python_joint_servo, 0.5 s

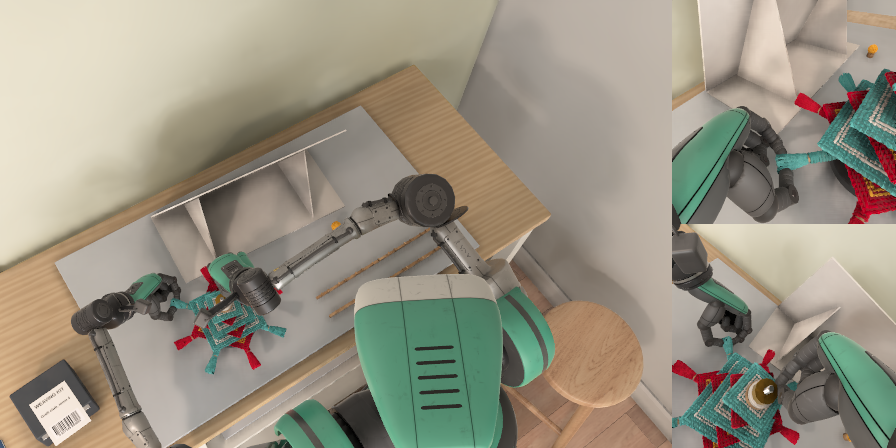R joints 133 -3 -98 92 82 -83 96, 457 167 983, 1 0 -100, 100 0 1, 0, tips 12 45 120, 17 55 123, 7 43 66, -10 41 58, -21 40 53. L joints 50 46 -20 81 96 -86 -16, 542 247 843, -37 -43 -82, -77 64 1, 6, tips 16 -31 107, 18 -57 110, 6 -45 63, -10 -43 55, -22 -42 51. Torso joints 168. Base. Camera -45 374 2261, 35 -33 -88, -57 -82 8
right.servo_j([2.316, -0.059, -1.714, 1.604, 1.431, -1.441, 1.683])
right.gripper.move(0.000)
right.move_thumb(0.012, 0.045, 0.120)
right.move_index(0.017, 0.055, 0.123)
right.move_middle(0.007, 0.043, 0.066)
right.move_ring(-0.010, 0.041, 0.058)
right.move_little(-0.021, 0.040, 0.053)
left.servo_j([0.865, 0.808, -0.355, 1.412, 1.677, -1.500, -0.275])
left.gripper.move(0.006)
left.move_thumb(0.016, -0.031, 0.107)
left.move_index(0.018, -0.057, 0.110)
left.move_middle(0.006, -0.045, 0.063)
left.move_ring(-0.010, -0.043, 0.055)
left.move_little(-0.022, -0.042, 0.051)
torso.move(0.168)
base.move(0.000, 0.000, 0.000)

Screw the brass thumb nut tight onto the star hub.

right.servo_j([2.188, 0.110, -1.636, 1.705, 1.364, -1.203, 1.155])
right.gripper.move(0.028)
right.move_thumb(0.017, 0.014, 0.125)
right.move_index(0.015, 0.071, 0.125)
right.move_middle(0.006, 0.043, 0.073)
right.move_ring(-0.010, 0.040, 0.065)
right.move_little(-0.021, 0.039, 0.059)
left.servo_j([0.865, 0.807, -0.355, 1.413, 1.676, -1.499, -0.273])
left.gripper.move(0.000)
left.move_thumb(0.014, -0.036, 0.102)
left.move_index(0.022, -0.040, 0.099)
left.move_ring(-0.010, -0.044, 0.055)
left.move_little(-0.021, -0.041, 0.051)
